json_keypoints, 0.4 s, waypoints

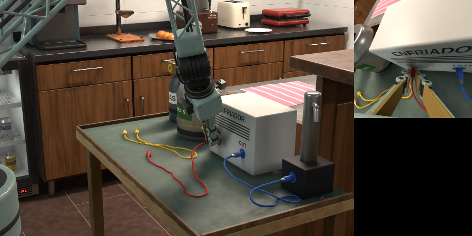R 834 375 74, 41 38 -83, 0 -91 -42, 14. Camera -10 -1033 651, 43 85 -30, 89 -46 -1
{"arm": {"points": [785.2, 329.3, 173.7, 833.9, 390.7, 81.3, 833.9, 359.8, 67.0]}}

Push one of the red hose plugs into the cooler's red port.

{"arm": {"points": [796.2, 330.6, 174.0, 848.5, 385.3, 80.3, 848.4, 367.1, 71.8]}}
